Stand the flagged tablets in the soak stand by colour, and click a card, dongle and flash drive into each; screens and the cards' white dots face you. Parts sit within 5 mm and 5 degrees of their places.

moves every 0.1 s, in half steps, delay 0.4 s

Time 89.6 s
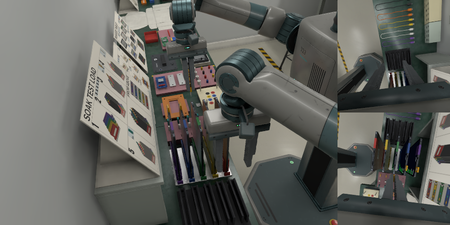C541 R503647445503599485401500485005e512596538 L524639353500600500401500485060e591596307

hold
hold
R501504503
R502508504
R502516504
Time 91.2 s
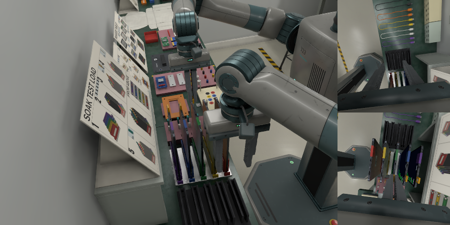C541 R504653438502599484401500486005e510598532 L524639353500600500401500485060e591596307

hold
hold
hold
R502504501
R502502501500500500517
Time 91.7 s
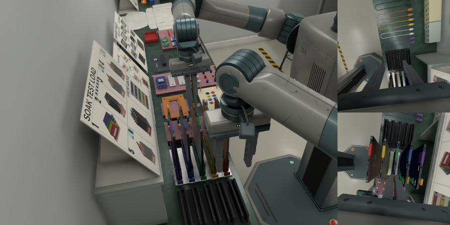C541 R504658438502599484401500486005e509601533 L524639353500600500401500485060e591596307

R502500501
hold
hold
R504490505
R501466510
R499440521e512468510
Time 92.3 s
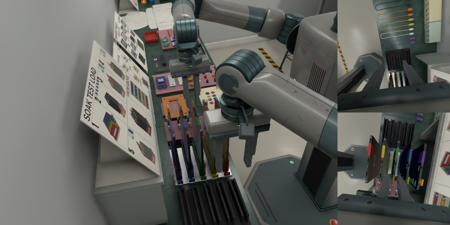C541 R504659438502599484401500486022e509602533 L524639353500600500401500485060e591596307

R496440545
R496466573
R499524596
R505582605
R513634588e506576589
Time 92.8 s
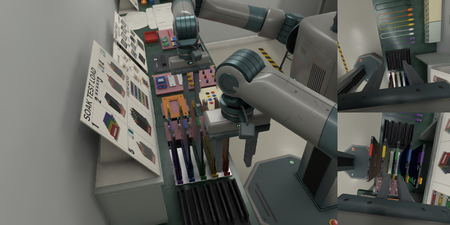C541 R503655439502599484401500486022e510599534 L524639353500600500401500485060e591596307

R522660566
R530674543
R534678529
R536678522
R535670520e496596514
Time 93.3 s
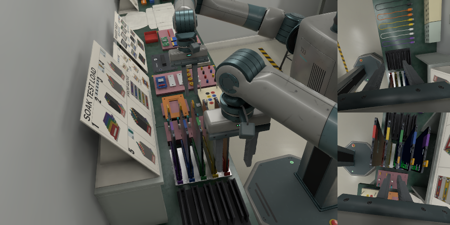C541 R503661455502599484401500486022e512604550 L524638354500600500401500485060e591596307

R531642515
R524606510
R516562505
hold
hold
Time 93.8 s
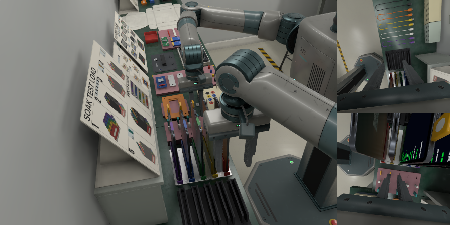C541 R509696461502599485401500486022e512624557 L524639353500600500401500485060e591596307

R502502501
hold
hold
R502512501
R502526501
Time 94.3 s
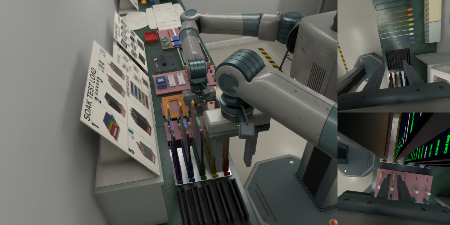C541 R512710463502599484401500486022e512631557 L524639353500600500401500485060e591596307

R502536501
R502536501
R502526501
hold
hold
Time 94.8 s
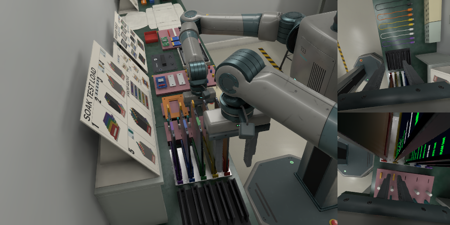C541 R512712463502599484401500486022e512633557 L524639353500600500401500485060e591596307

hold
R502498501500500500478
hold
hold
hold
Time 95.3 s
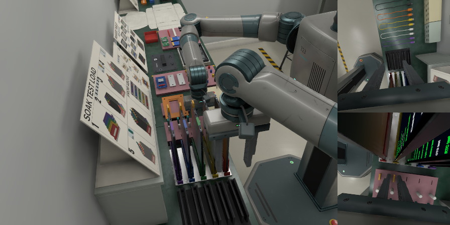C541 R512717463502599484401500486022e512636557 L524639353500600500401500485060e591596307

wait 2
R502480501
R502456501
R501414503
R501378503e503426507
R503348499e504408500
R505336496e506402494
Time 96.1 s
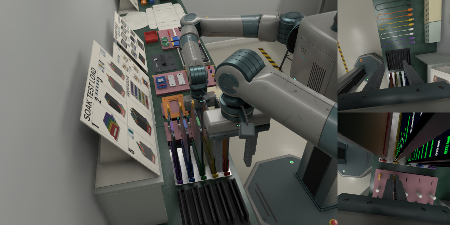C541 R512716463502599484401500486005e512636557 L524639353500600500401500485060e591596307

R504328493e508404491
R504326490e510404485 L502498501
R505326489e511404479
R506328483e513404472
R508338472e510410459
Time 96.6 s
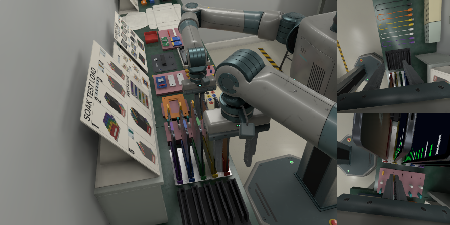C541 R512693462502599484401499486005e512622558 L524639353500600500401500485060e591596307

R510354454e506416442
R514398429
R518444407
R518488405
R515514417
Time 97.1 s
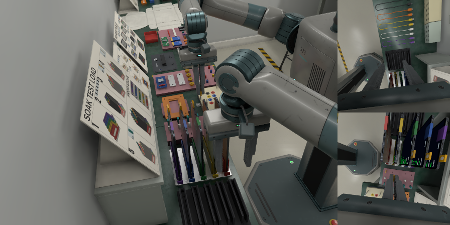C541 R512659459502599484401500486005e515602554 L524639353500600500401500485060e591596307

R510518447
R507512474
hold
R503500499
hold
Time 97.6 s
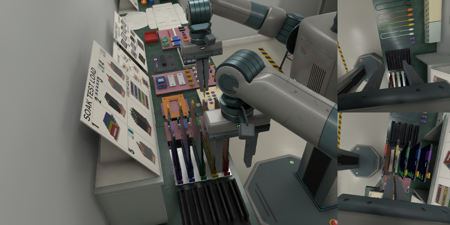C541 R515648443503599485401500485005e513594537 L524639353500600500401500485060e591596307

hold
R502502501
R501506503
R501514503
R501520503
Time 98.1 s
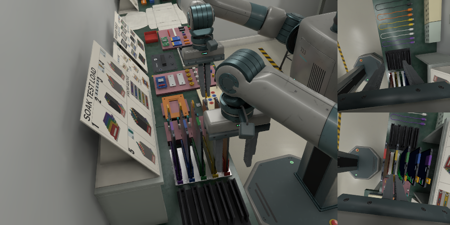C541 R515649440502599484401500486005e512594534 L524639353500600500401500485060e591596307

R501518503
hold
R503504502
hold
hold
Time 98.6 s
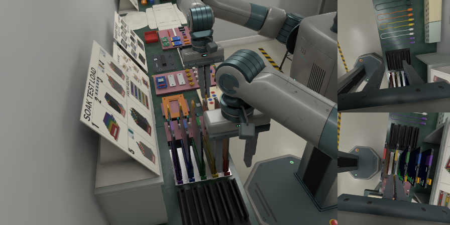C541 R515651439502599484401500486005e511595534 L524639353500600500401500485060e591596307

hold
R501510503
R501522503e497510501
R502532504
R502534504
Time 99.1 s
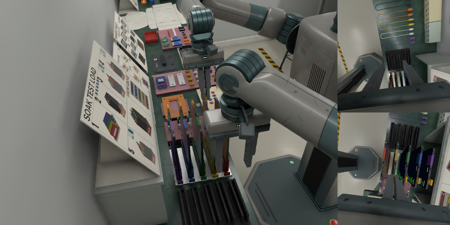C541 R515653439502599484401500486005e511596534 L524639353500600500401500485060e591596307

R502526501
hold
hold
hold
R501502503
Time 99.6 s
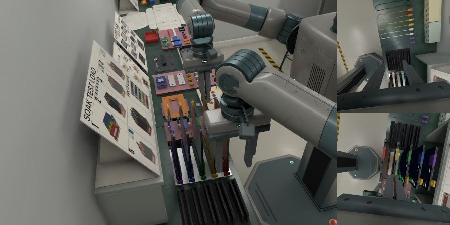C541 R515657439502599484401500486005e511598535 L524639353500600500401500485060e591596307

R501500503500500500517
hold
hold
hold
R502492504
R501466510
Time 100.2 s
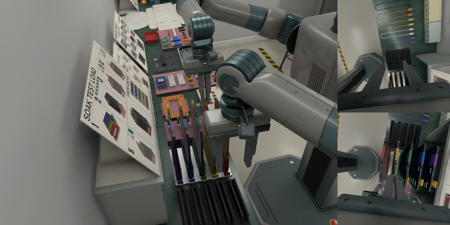C541 R515658439502599484401500486021e510598534 L524639353500600500401500485060e591596307

R499440521
R496440547
R496466573e518494566
R499526596e514526590
R503582604e513554600
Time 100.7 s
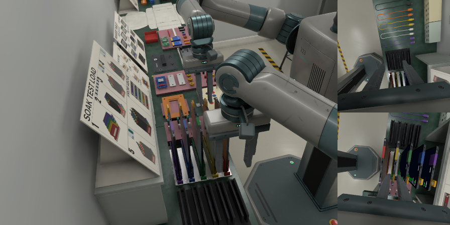C541 R515656440502599485401500486022e510598535 L524639353500600500401500485060e591596307

R514632590
R524660567
R530672543
R533678530e490604527
R536678522e490602515
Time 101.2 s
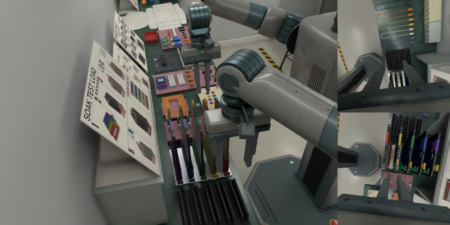C541 R514655453502599484401499486022e514599548 L524639353500600500401500485060e591596307

R535670520
R531642515
R524606510
R515562507
R510530504
